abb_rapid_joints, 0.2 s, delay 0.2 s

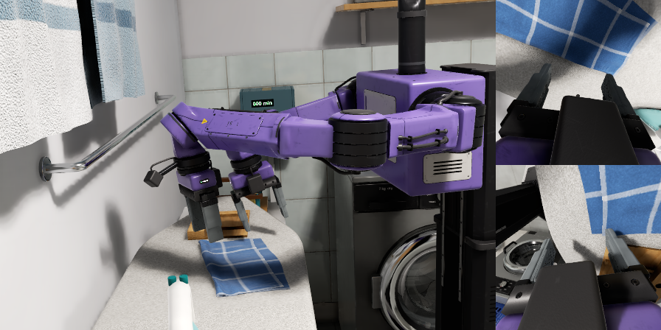R joints 76 10 103 87 -44 -130 32, 420 43 191, -24 -1 -97, 97 3 -24, 80. L joints 94 37 89 79 -42 -121 -80, 562 198 235, -12 2 -99, -28 96 5, 80. Torso joints 734. Base. Camera 615 1266 612, -13 -96 -23, -99 15 -7
T_ROB_R: MoveAbsJ [75.8,9.7,103.2,86.9,-43.8,-130.4,32.5], vmax, fine, tool0;
T_ROB_R: g_MoveTo 80.5;
T_ROB_L: MoveAbsJ [94.4,36.8,88.9,79.2,-41.7,-121.2,-79.5], vmax, fine, tool0;
T_ROB_L: g_MoveTo 80.3;
Set_torso [733.9];
Set_base [0.0,0.0,0.0];

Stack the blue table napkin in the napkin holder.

T_ROB_R: MoveAbsJ [75.7,10.1,104.3,89.8,-49.8,-124.1,44.3], vmax, fine, tool0;
T_ROB_L: MoveAbsJ [94.0,36.8,89.1,79.3,-42.0,-120.9,-80.1], vmax, fine, tool0;
